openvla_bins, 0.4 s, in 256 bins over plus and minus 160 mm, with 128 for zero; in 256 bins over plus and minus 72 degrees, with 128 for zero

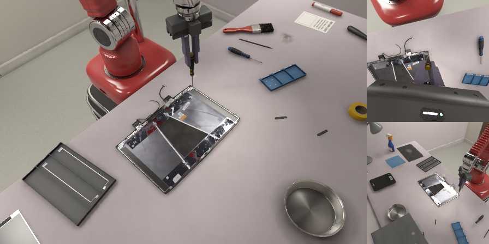R 28 -207 853, 8 59 80, 89 -40 21, 17. Camera 720, -6 -58 -82

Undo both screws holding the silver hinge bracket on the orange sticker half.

127 128 127 132 168 185 16
